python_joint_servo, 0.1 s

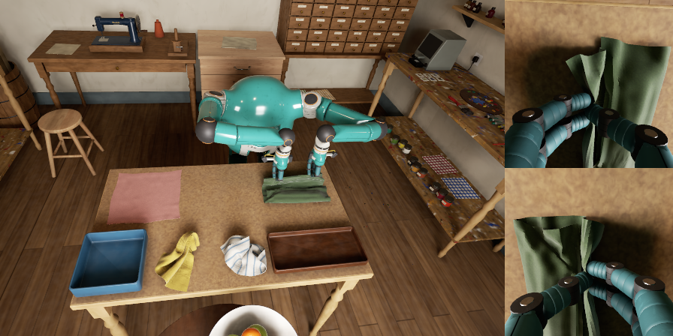R joints 129 39 -84 107 -74 82 95, 398 31 68, -4 -1 -100, -100 1 4, 0, tips 0 -5 143, 12 6 145, -12 6 145. L joints 94 74 -48 129 -79 100 78, 393 192 76, -3 -1 -100, 100 0 -3, 0, tips 0 5 142, 12 -6 145, -12 -6 145. Torso joints 371. Base. Camera 1290 -266 1000, -71 14 -69, 13 99 7
right.servo_j([2.258, 0.687, -1.463, 1.870, -1.296, 1.427, 1.654])
right.gripper.move(0.000)
right.move_thumb(0.000, -0.005, 0.143)
right.move_index(0.012, 0.006, 0.145)
right.move_middle(-0.012, 0.006, 0.145)
left.servo_j([1.644, 1.298, -0.835, 2.252, -1.386, 1.746, 1.364])
left.gripper.move(0.000)
left.move_thumb(0.000, 0.005, 0.142)
left.move_index(0.012, -0.006, 0.145)
left.move_middle(-0.012, -0.006, 0.145)
torso.move(0.371)
base.move(0.000, 0.000, 0.000)

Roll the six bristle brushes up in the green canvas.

right.servo_j([2.264, 0.686, -1.463, 1.829, -1.304, 1.440, 1.619])
right.move_thumb(0.000, 0.003, 0.139)
right.move_index(0.012, -0.001, 0.142)
right.move_middle(-0.012, -0.001, 0.142)
left.servo_j([1.660, 1.283, -0.836, 2.201, -1.404, 1.760, 1.329])
left.move_thumb(0.000, -0.003, 0.139)
left.move_index(0.012, 0.001, 0.141)
left.move_middle(-0.012, 0.001, 0.142)
